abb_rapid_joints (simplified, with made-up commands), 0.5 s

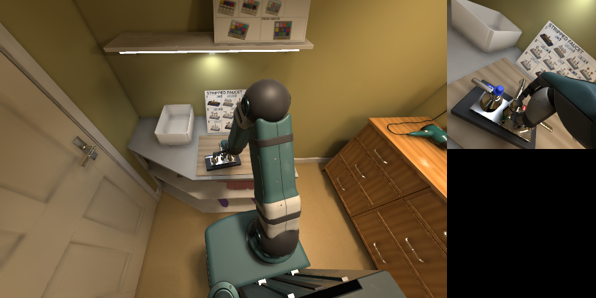R joints -3 31 131 -20 11, 534 47 104, 3 12 -99, 99 -10 1, 17, tips 12 24 124, 15 69 125, 7 44 65. Torso joints 655. Base. Head -12 52. Camera 14 157 821, 61 -13 -78, -21 -98 0
MoveAbsJ [-3.1,30.8,130.5,-19.7,11.2], v10, fine, tool0;
g_MoveTo 17.0;
Set_thumb [12.1,24.4,123.7];
Set_index [15.4,68.6,125.3];
Set_middle [6.7,44.2,64.7];
Set_torso [655.4];
Set_base [0.0,0.0,0.0];
Set_head [-12.1,51.6];

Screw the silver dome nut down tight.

MoveAbsJ [-7.1,31.0,132.9,-27.6,-37.8], v80, fine, tool0;
Set_thumb [14.5,24.4,124.2];
Set_index [15.4,69.1,125.3];
Set_middle [6.7,43.7,72.4];
